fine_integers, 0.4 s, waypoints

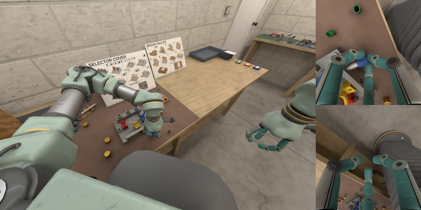R 376 -300 992, 0 0 -100, -88 47 0, 23, tips 0 -20 147, 16 10 146, -16 9 146. L 369 113 856, 0 0 -100, -64 -77 0, 10, tips 0 6 145, 16 -8 146, -15 -7 146. Base. Head 15 46. Camera 103 19 1378, 67 18 -72, 26 -97 0
37562,-30046,99239,-16120,26947,8,2262,0,-1997,14680,1646,956,14638,-1644,939,14628,36881,11274,85648,-29488,10717,28,1048,0,553,14511,1574,-762,14605,-1501,-732,14589,0,0,0,2626,8062

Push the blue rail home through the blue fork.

37565,-30042,99241,-16125,26955,-15,2308,0,-2054,14692,1654,948,14625,-1648,951,14624,38227,12917,85724,-29478,10707,19,0,0,26,14217,272,-365,14005,-299,-305,14057,-9,6,2,2626,8062
